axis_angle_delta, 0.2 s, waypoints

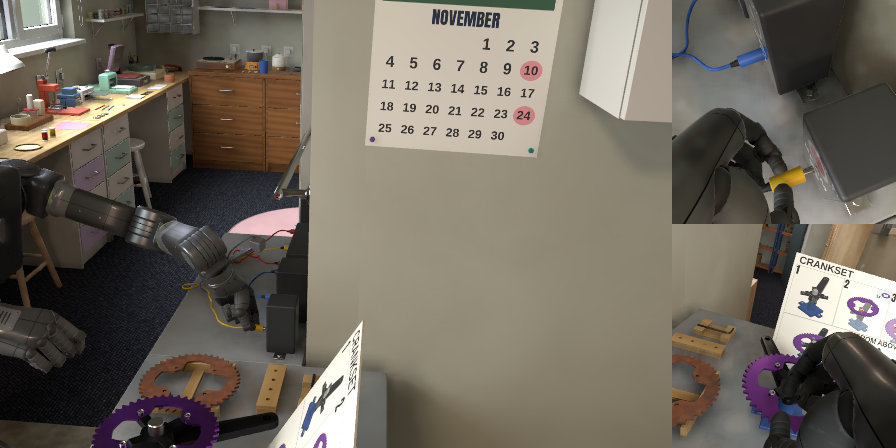R 423 -348 1023, 34 38 -86, 94 -13 31, 7, tips 17 31 106, 18 62 108, 6 44 74, -10 40 66, -22 39 60. L 637 12 872, 40 -32 -86, -1 -94 34, 1, tips 16 -36 106, 18 -58 109, 6 -45 63, -10 -44 56, -22 -42 50. Base. Camera 873 -1157 1578, -6 93 -36, 100 8 4

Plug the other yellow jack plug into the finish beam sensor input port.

right position: 0.1 0.0 0.0; rotation: -0.17 0.06 -0.98 0.4; gripper: 0.7; thumb: -0.1 0.0 0.0; index: 0.0 0.0 0.0; middle: 0.0 0.0 0.0; ring: 0.0 0.0 0.0; little: 0.0 0.0 0.0
left position: 0.8 0.1 0.0; rotation: -0.74 -0.63 -0.22 0.2; gripper: 0.0; thumb: 0.4 -1.7 -1.0; index: 0.4 1.8 -1.2; middle: 0.0 0.0 0.0; ring: 0.0 0.0 0.0; little: 0.1 0.0 0.0
base: 0.0 0.0 0.0
